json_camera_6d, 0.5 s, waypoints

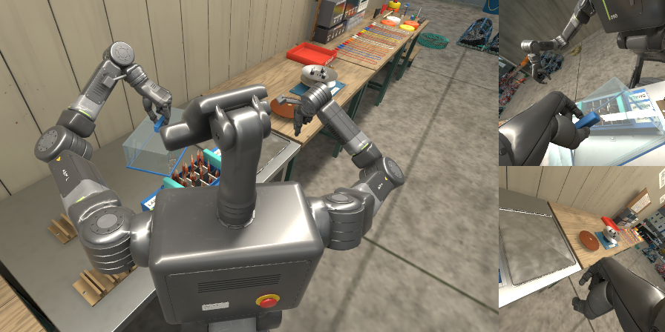R 174 -135 1094, -8 73 68, 3 -68 73, 14, tips 15 27 124, 15 67 125, 6 44 74, -10 40 66, -21 39 59. L -286 -140 948, -7 73 68, -98 -19 10, 1, tips 15 -36 123, 16 -60 125, 6 -44 63, -10 -42 56, -22 -42 51. Base. Camera 1753, 7 -73 -68
{"right": {"position": [0.174, -0.135, 1.094], "rotation": [-0.997, -0.073, -0.032, 0.027, -0.680, 0.733], "gripper": 0.014, "thumb": [0.015, 0.027, 0.124], "index": [0.015, 0.067, 0.125], "middle": [0.006, 0.044, 0.074], "ring": [-0.010, 0.040, 0.066], "little": [-0.021, 0.039, 0.059]}, "left": {"position": [-0.286, -0.140, 0.948], "rotation": [-0.200, 0.660, -0.724, -0.977, -0.191, 0.097], "gripper": 0.001, "thumb": [0.015, -0.036, 0.123], "index": [0.016, -0.060, 0.125], "middle": [0.006, -0.044, 0.063], "ring": [-0.010, -0.042, 0.056], "little": [-0.022, -0.042, 0.051]}, "base": [0.000, 0.000, 0.000]}

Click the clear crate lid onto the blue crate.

{"right": {"position": [0.175, -0.135, 1.094], "rotation": [-0.997, -0.074, -0.033, 0.026, -0.680, 0.733], "gripper": 0.014, "thumb": [0.015, 0.027, 0.124], "index": [0.015, 0.067, 0.125], "middle": [0.006, 0.044, 0.074], "ring": [-0.010, 0.040, 0.066], "little": [-0.021, 0.039, 0.059]}, "left": {"position": [-0.183, -0.135, 0.925], "rotation": [-0.529, 0.551, -0.645, -0.846, -0.405, 0.347], "gripper": 0.000, "thumb": [0.019, -0.064, 0.110], "index": [0.022, -0.031, 0.110], "middle": [0.006, -0.044, 0.063], "ring": [-0.011, -0.042, 0.056], "little": [-0.022, -0.042, 0.051]}, "base": [0.000, 0.000, 0.000]}
